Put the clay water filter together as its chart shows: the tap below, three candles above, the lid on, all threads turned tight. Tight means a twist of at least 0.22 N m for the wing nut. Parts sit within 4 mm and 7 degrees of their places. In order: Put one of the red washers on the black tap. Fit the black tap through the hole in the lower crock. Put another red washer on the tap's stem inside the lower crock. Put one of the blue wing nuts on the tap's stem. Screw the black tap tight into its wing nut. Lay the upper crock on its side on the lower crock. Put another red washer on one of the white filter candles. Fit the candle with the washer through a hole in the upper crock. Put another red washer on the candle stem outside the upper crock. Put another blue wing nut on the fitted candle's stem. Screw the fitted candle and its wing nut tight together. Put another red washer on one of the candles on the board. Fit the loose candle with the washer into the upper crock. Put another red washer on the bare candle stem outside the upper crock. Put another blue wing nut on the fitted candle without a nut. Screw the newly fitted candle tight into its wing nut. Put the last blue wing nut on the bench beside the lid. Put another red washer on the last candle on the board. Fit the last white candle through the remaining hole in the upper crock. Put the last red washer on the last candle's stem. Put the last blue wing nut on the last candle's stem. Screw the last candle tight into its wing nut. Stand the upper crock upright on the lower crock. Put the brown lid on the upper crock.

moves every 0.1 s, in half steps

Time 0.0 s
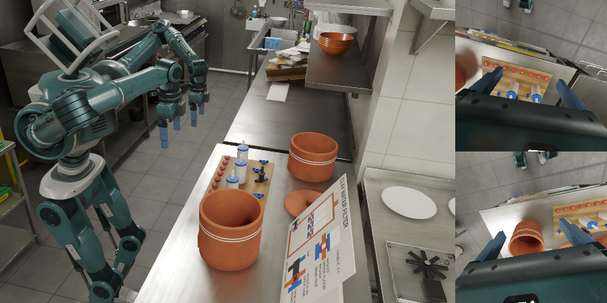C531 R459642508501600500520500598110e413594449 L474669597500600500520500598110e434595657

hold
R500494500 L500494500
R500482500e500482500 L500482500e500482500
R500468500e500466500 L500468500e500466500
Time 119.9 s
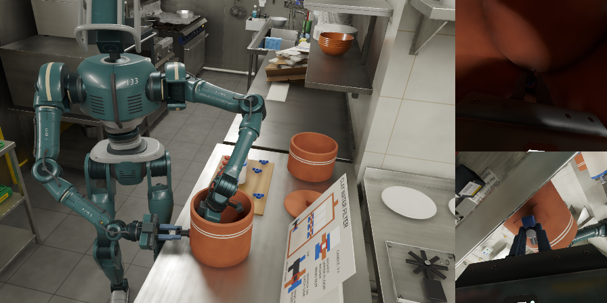C531 R468719483600499497502455589020e354681511 L481719483462593501497500400019e525630543

R501500503545498498500e504486489
R501500503545498498500
R501500503545498498500
R501500503545496498500
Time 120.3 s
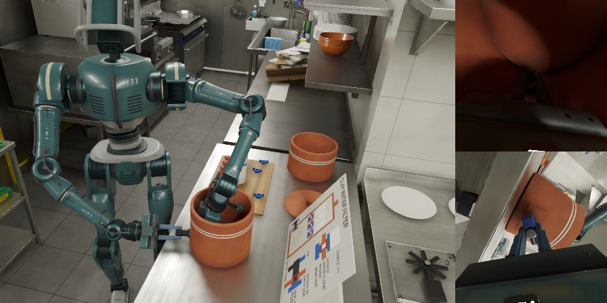C531 R468719483600500497502428570020e355679509 L481719483462593501497500400019e525630543

R501500503545496498500
R501500503547498499500
R501500503547498499500
R501500503545498498500
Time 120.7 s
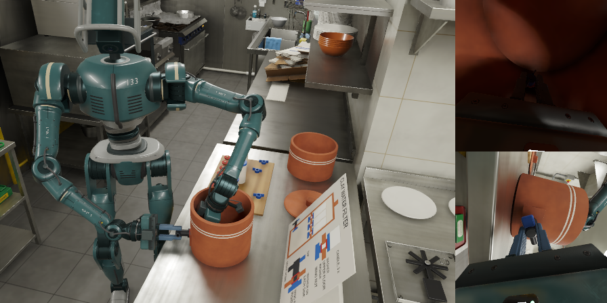C531 R468719483600500497501408539020e355677508 L481719483462592502497500400019e525630543

R499500502545498498500
R499500502547498499500
R501500503547498499500
R499500502545498498500
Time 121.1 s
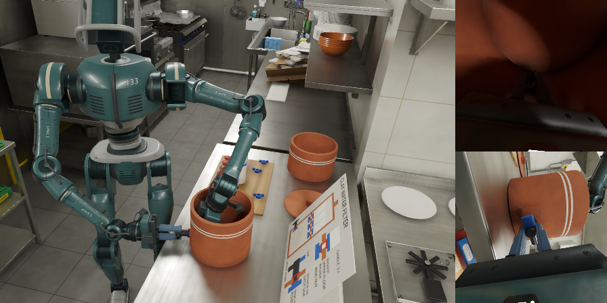C531 R468719483600500497500400508020e356676507 L481719483462592502497500400019e525630543

R499500502545498498500
R499500502547498499500
R499500502548498498500
R501500503548498498500
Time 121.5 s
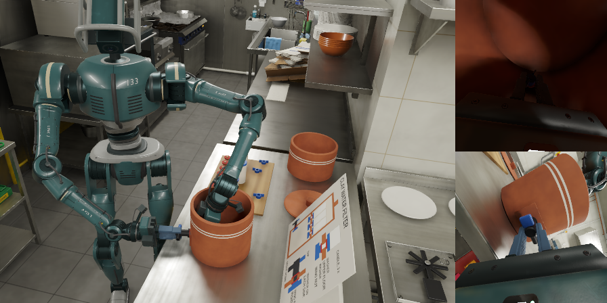C531 R468719483600500498499403476020e357675506 L481719483462592502497500400019e525630543

R500500504547498499500
R500498504547498499500
R500498504548498498500
R500498504548498498500
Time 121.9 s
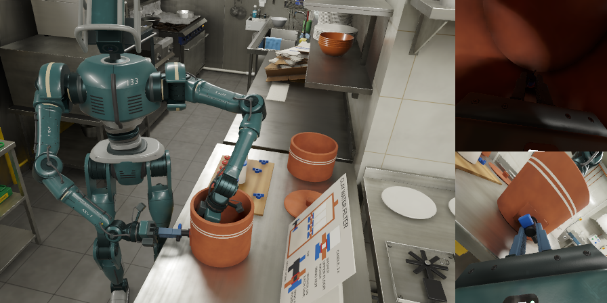C531 R468720483600500498499416446020e358674506 L481719483462592502497500400019e525630543

R500498504545498498500
R500498504531498499500
hold
hold
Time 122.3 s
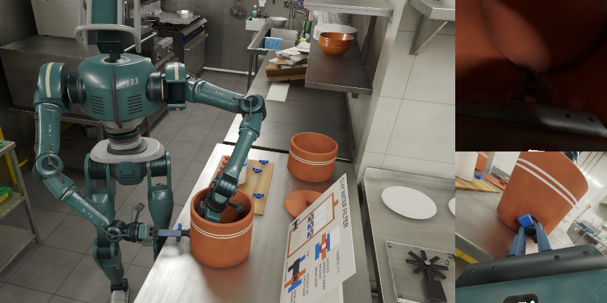C531 R468720483600500498498429430020e358673505 L481719483462592501497500400019e525630543

R500500500500500500500
hold
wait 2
R500500500500500500516
hold
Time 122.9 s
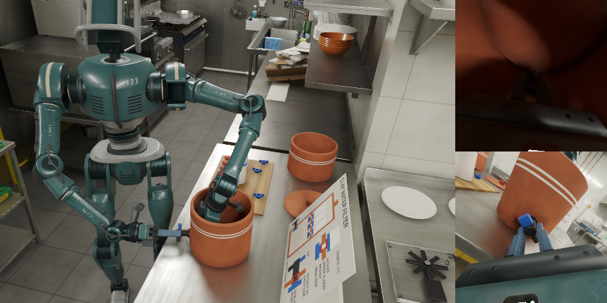C531 R468720483600499498498429430028e358673505 L481719483462593501497500400019e525630543

hold
hold
R498500499
R484500500
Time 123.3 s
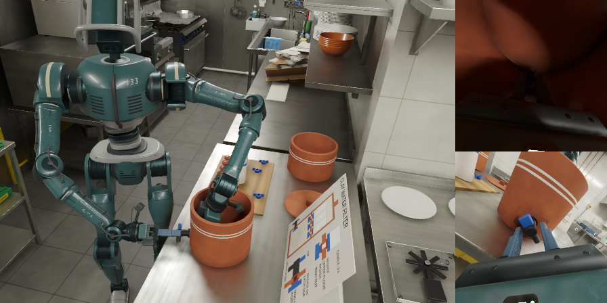C531 R468720483600499498498429430036e358673505 L481719483462593501497500400019e525630543

R467500501497498501500
R463500499462500501500
R474500501417500503500
R485500503394500503500
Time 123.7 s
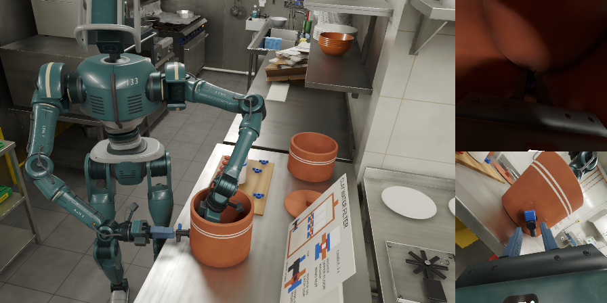C531 R461720483600500498499407463036e351674505 L481719483462593501497500400019e525630543

R495498501387500503500
R500500500387500503500
R503500499387500503500
R500500500387500503500
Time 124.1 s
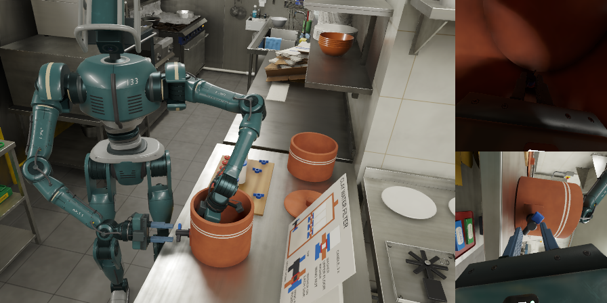C531 R461720483600501498502410544036e348678508 L481719483462593501497500400019e525630543

R500500500388500502500e495514513
R500500500388500502500
R500500500385500502500
R500500500385500502500
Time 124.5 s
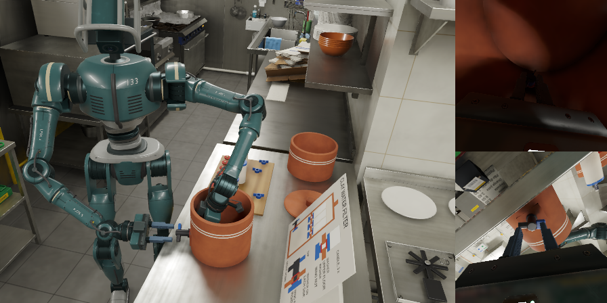C531 R461720483600500498502473596036e347682511 L481719483462593501497500400019e525630543

R500500500387500503500
R500500500389500504500
R500500500387500503500
R500500500388500502500
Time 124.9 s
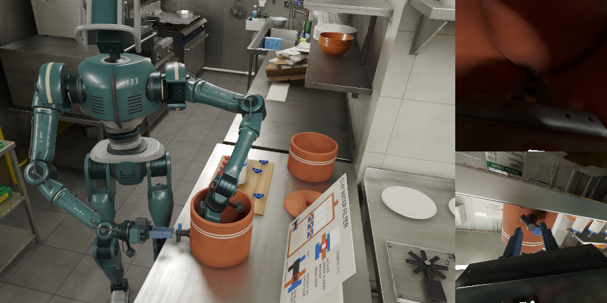C531 R461720483600500498502554584036e346686515 L481719483462593501497500400019e525630543

R502498501388500502500
R500500500388500502500
R500500500389500504500
R501500498389502504500
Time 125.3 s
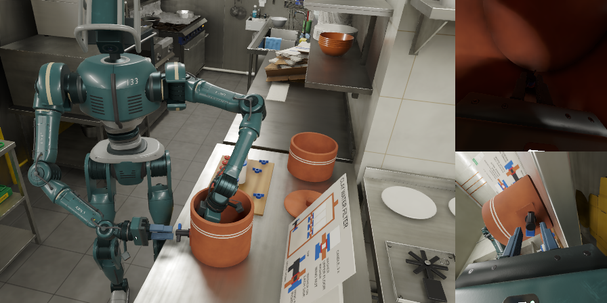C531 R461720483600501498500599517036e347689520 L481719483462593501497500400019e525630543

R501498498388500502500e504512516
R500502500388500502500
R500500500387500503500
R501500503387500503500
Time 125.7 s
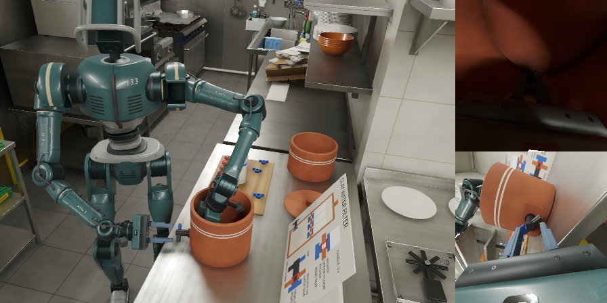C531 R461720483600501498498579438036e348692524 L481719483462593501497500400019e525630543

R500498500388500502500
R500500500388500502500
R500500500387500503500
R501500498387500503500
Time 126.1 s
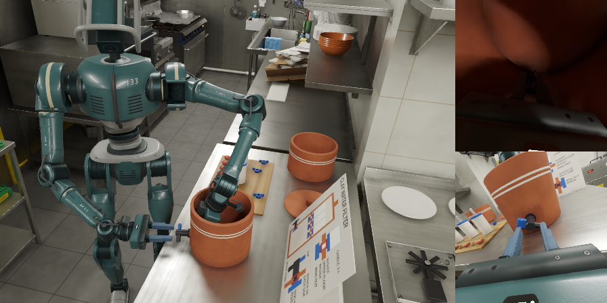C531 R461720483600500498498517401036e350695528 L481719483462593501497500400019e525630543

R500500500388500502500e508506514
R500500500388500502500
R500500500390500503500
R500500500425500502500
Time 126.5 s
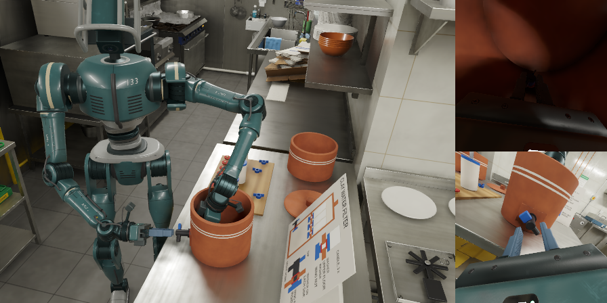C531 R461720483600500498498439421036e352697531 L481719483462593501497500400019e525630543

R501500498469500501500
hold
hold
hold
R506500501484500500500 L498500499
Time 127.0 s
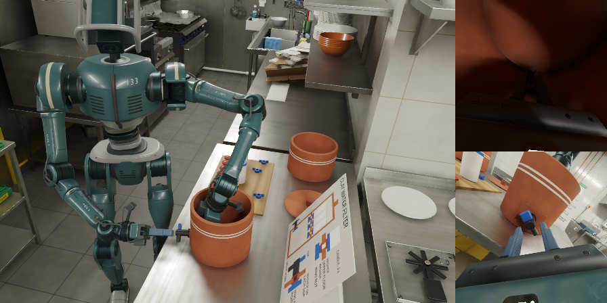C531 R461720483600500498499429430036e352697532 L481719483462593501497500400019e525630543

R512500503469500501500
R521500503467500501500
R525502501472500500500
R528500500484500500500
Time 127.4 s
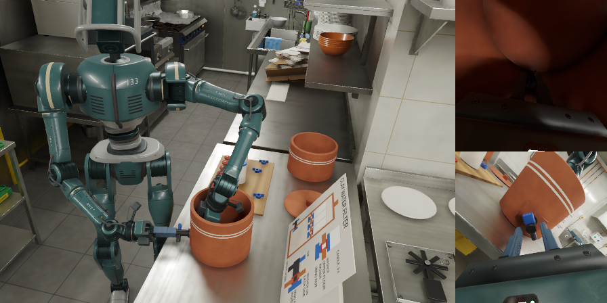C531 R465720484600500498499415447036e357697533 L481719483462593501497500400019e525630543

R526500499
R517500498
hold
hold
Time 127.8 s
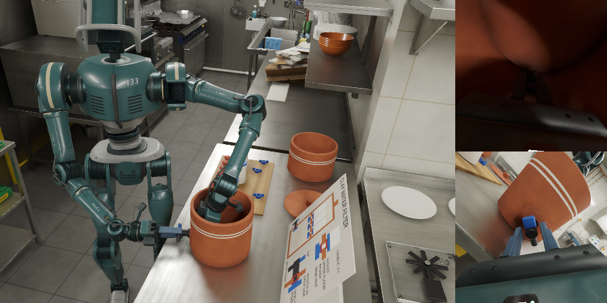C531 R469720484600500498499414449036e361696532 L481719483462593501497500400019e525630543

R500500500500500500464
R500500500
hold
hold
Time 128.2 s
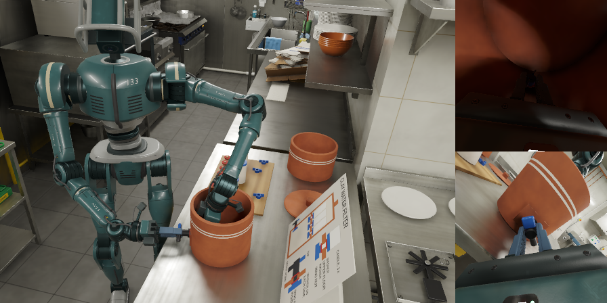C531 R469720483600500498499414449021e361696532 L481719483462593501497500400019e525630543

hold
hold
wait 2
R500502500521500500500
R500502500539500500500
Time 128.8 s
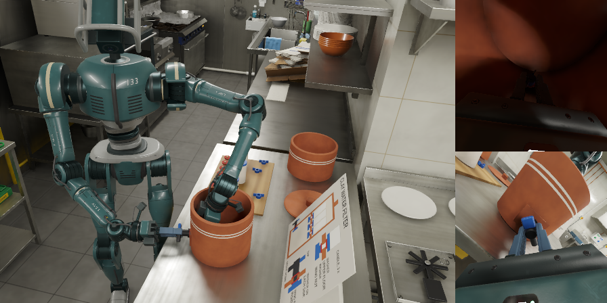C531 R469720484600500498499418442021e361696532 L481719483462593501497500400019e525630543

R498502499549500499500
R500502500548500500500
R500502500539500500500
R500502500528500500500
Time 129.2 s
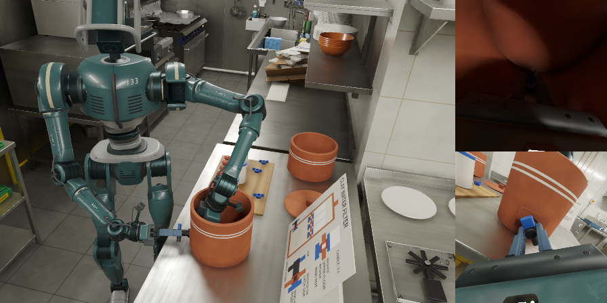C531 R469720483600500498498437422022e360695531 L481719483462593501497500400019e525630543

R500500500521498500500
R500500500521498500500
R500500500521500500500
R500498500521500500500
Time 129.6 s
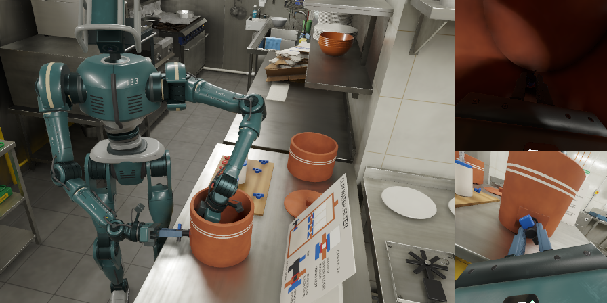C531 R469720483600500498498447415022e360695531 L481719483462593501497500400019e525630543

R500498500521500500500
R500498500519500499500
R500498500520498498500
R500498500522498499500
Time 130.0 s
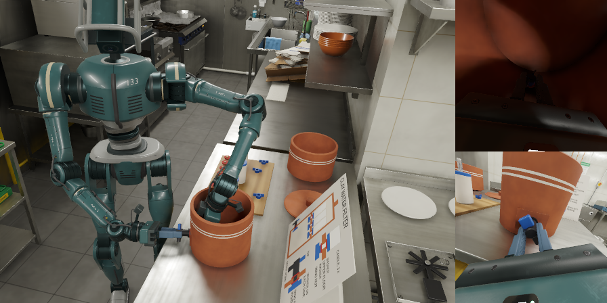C531 R469720483600500498498455411022e360695530 L481719483462593501497500400019e525630543

R500498500521500500500
R500498500521500500500
R500498500522500499500
R498498499522498499500
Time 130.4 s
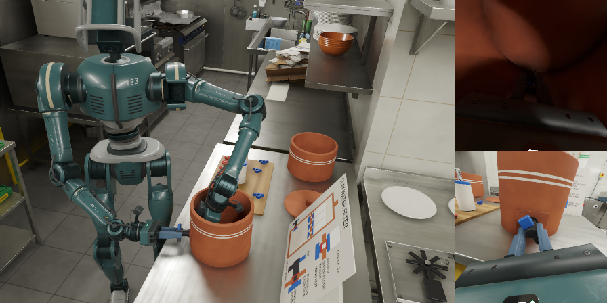C531 R469720484600500498498465406023e359695530 L481719483462593502497500400019e525630543

R498498499523498500500
R500500500496500500500 L500500500500500500500
hold
hold
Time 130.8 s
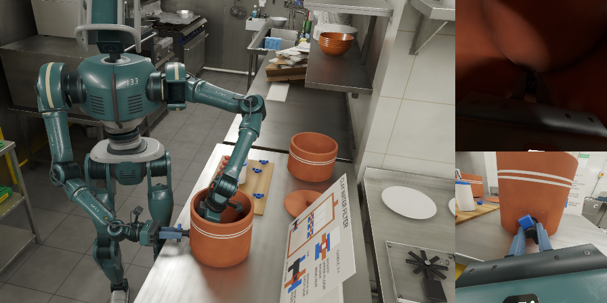C531 R469720483600500498498466406023e359695530 L481719483462593502497501400019e525630543

R499498502500500500500
hold
R499498502507500500500
R499498502519500499500
R499498502526500499500
hold
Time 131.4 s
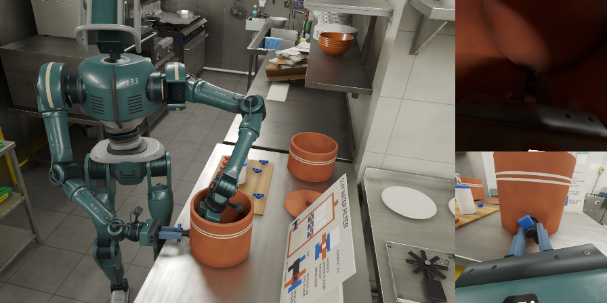C531 R469720483600500497498471404023e359695530 L481719483462593502497501400019e525630543

hold
R500500500510500499500
hold
hold
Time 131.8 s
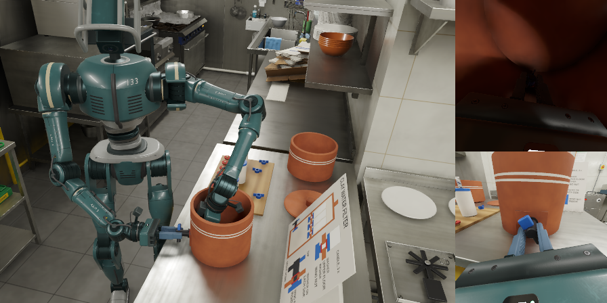C531 R469720484600500497497474403023e359695530 L481719483462593502497501400019e525630543

R500500500514500499500
R500500500519500499500
hold
hold
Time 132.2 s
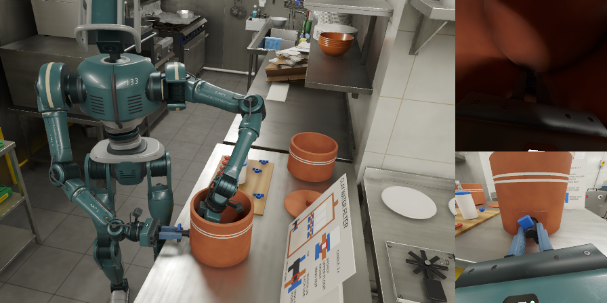C531 R469720484600500497497479402023e359695530 L481719483462593502497501400019e525630543

hold
R500500500514500499500
R500500500519500499500
R500500500517500498500
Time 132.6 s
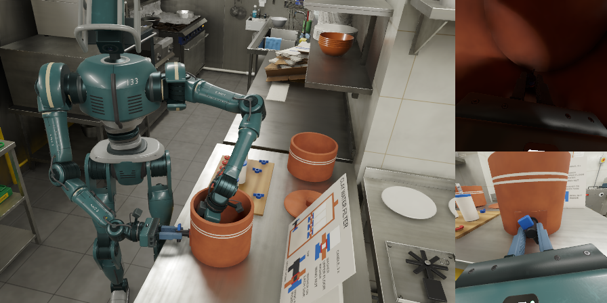C531 R469720484600500497497483402023e359695530 L481719483462593502497501400019e525630543

hold
hold
hold
R500500500512500500500
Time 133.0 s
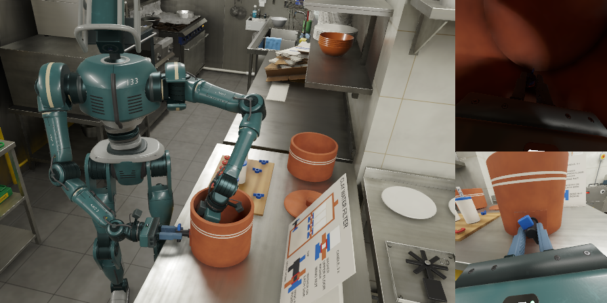C531 R469720484600500497497486401023e359695530 L481718482462593501497500400019e525630543

R500500500516500500500
hold
R500500500507498500500
hold
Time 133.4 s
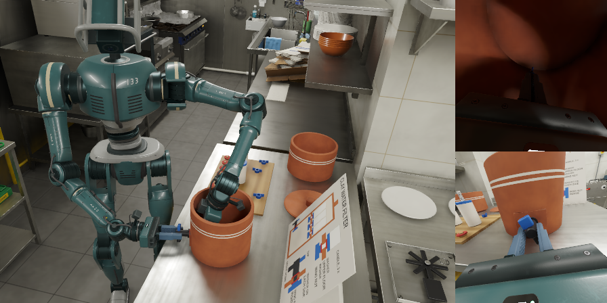C531 R469720484600500497497491400023e359695529 L482717483462593501497500400003e526630544

hold
R500500500523498500500
R500500500542498499500
R500500500552498498500
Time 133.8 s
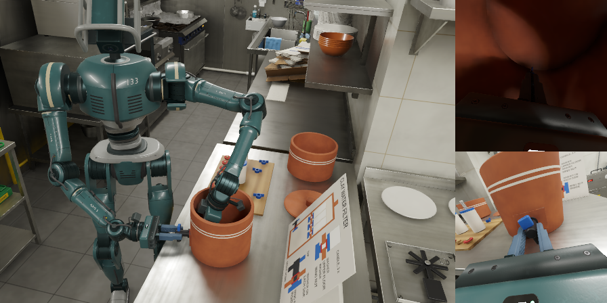C531 R469720484600500497497507400024e358694529 L482717482462592502497501400003e526630544

R500500500552500498500
R501502498488500500500 L500502500
hold
hold
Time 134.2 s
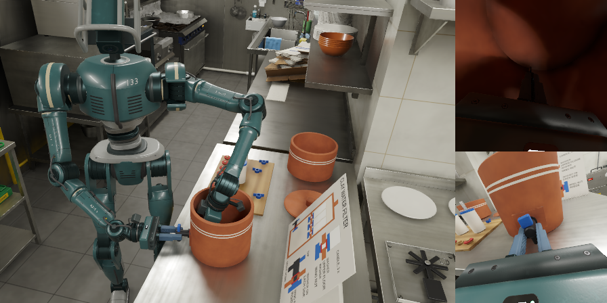C531 R469721483600500497497505400020e358694529 L482717482462593503497502400004e525630543

hold
hold
L500500500500500500500
hold
hold
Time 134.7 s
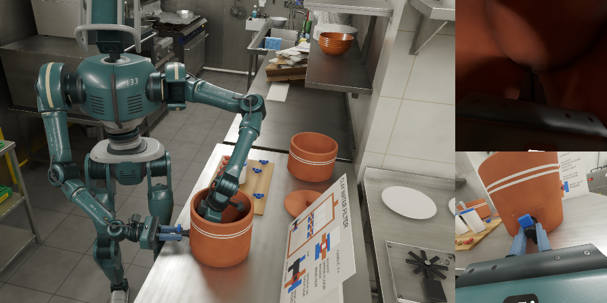C531 R469721483600500497497505400020e359694529 L482717482462592504497503400003e525630543

hold
L500500500497500501532
hold
hold
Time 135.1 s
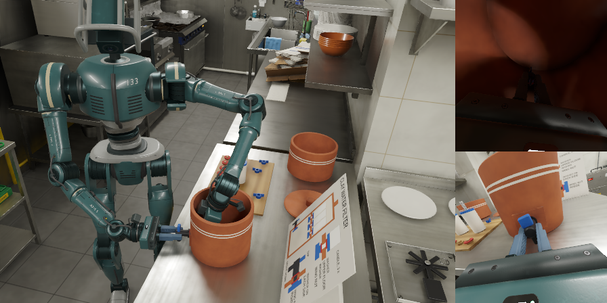C531 R469721483600500497497505400020e359694529 L482717482462592504496503400018e525630543

hold
hold
hold
hold
hold
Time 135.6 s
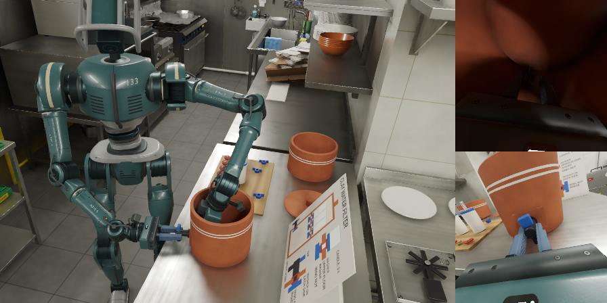C531 R469721483600500497497505400020e359694529 L482717482462592503497502400035e525630543

L513498501498498499500
L525494501
L525484501
L516470500
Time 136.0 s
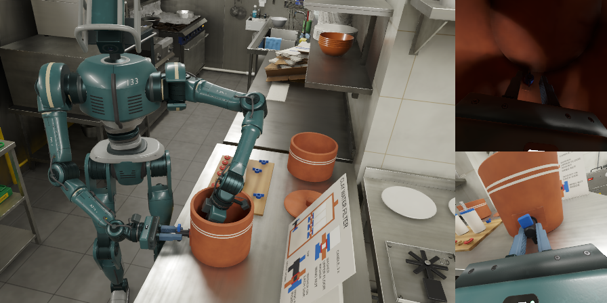C531 R469721483600500497497505400020e359694529 L485715482462593502497501400035e526629545

L513450501
R497498501500500500500 L511428502
L508408502
L500400504499500502500
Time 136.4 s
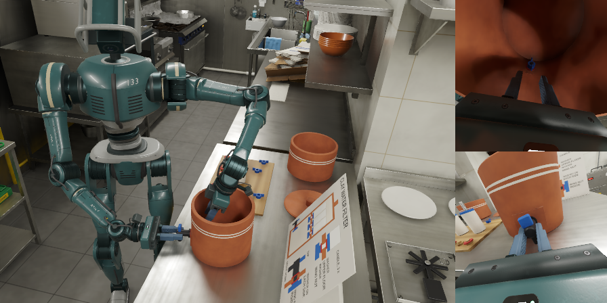C531 R469721483600500497497506400020e359694529 L487701482462593502498501400035e529624549

L495404504
L494412503
L496432502
L496450502
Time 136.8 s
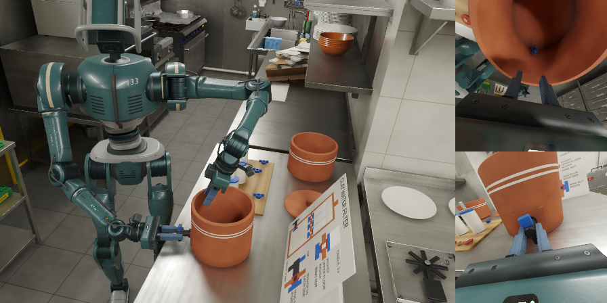C531 R469721483600500497497506400020e359694529 L487683483462592501497500400035e530619554

L498474503
L499492502
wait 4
L497498501
hold
hold
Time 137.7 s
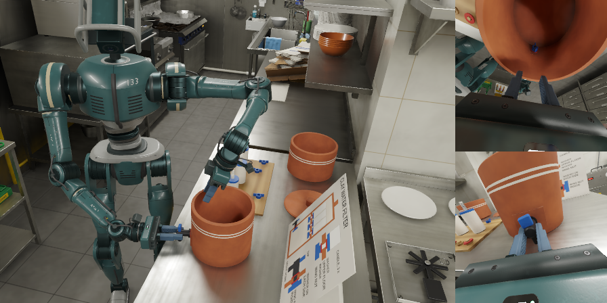C531 R469721483600500497497505400020e359694529 L486680483462592502497501400035e530618554

hold
R496498500512500500500
R496498500523500500500
R496498500531500499500
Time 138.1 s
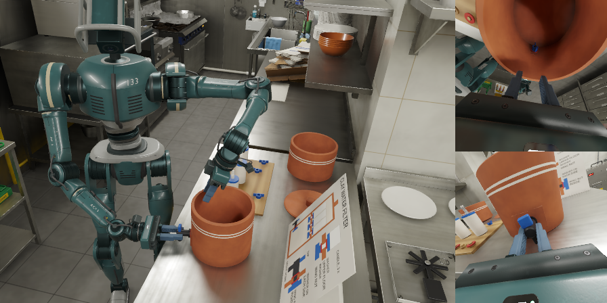C531 R469720484600501497497513401020e359694529 L486680483462592502497501400035e530618554

R497498501532500498500
hold
R496498500513500498500
hold
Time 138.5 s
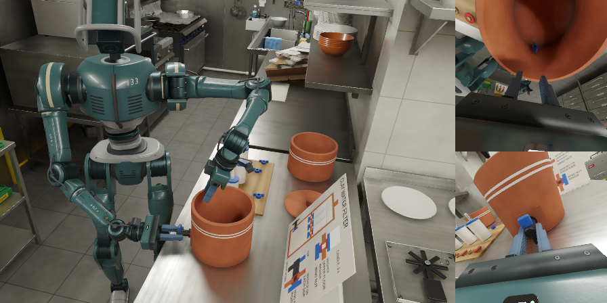C531 R469720484600501497497523403020e358694528 L486680483462592502497501400035e530618554

hold
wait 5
R500500500500500500500
hold
hold
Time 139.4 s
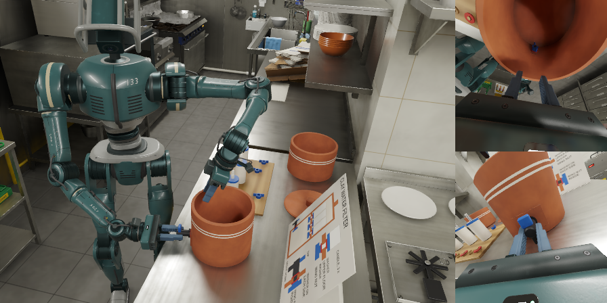C531 R469720484600501497497523403020e359694528 L486680483462592502497501400035e530618554

hold
R500500500500500500523
hold
hold
hold
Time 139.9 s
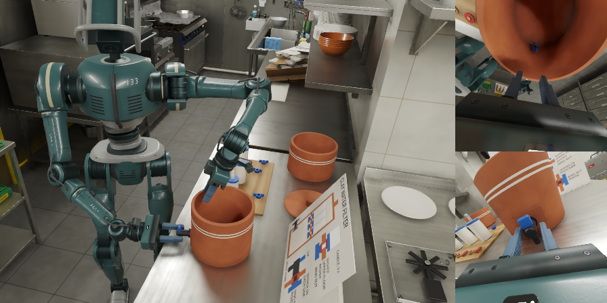C531 R470720484600500497497523403040e359694528 L486680483462592502497501400035e530618554

hold
hold
hold
R497500501
hold
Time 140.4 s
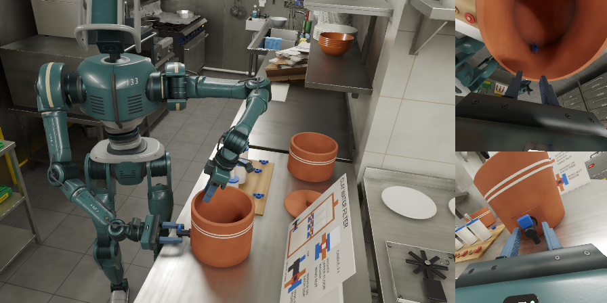C531 R469720484600500497497523403043e358694528 L486680483462592502497501400035e530618554

R500500500
hold
R493500500 L500490500
R471498502503500499500 L498466499
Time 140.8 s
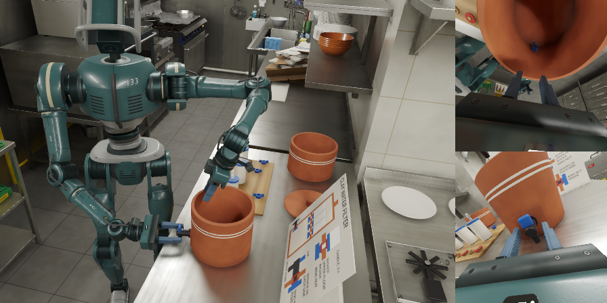C531 R468720484600500497497523403043e358694528 L486678483462592502497501400035e530618554

R445498503502500501503 L498446499
R425496502501500503500 L497442501
R410494499506500506500 L499454502
R395490494519500516500 L500476500
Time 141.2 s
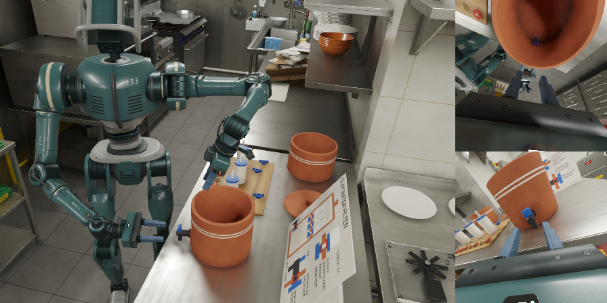C531 R451719484600504497496527404046e342695529 L486667483462592501497500400035e530615555

R383482490530502524500
R378474487536504530500 L500500500
R378470487537506531500
R376464486536508533500
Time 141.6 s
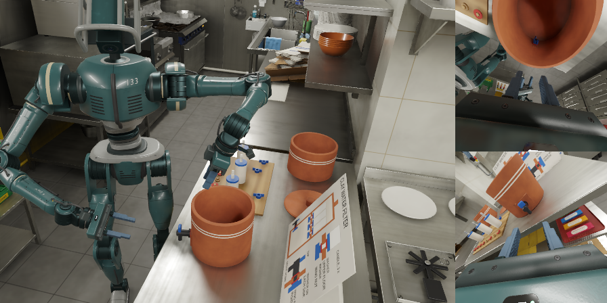C531 R425714481596527497483548414046e313680520 L486667483462592502497501400035e530615555

R377460488536510533500e398362461
R378456487536512533500e412360476
R380454488535514532500
R382450489534516534500
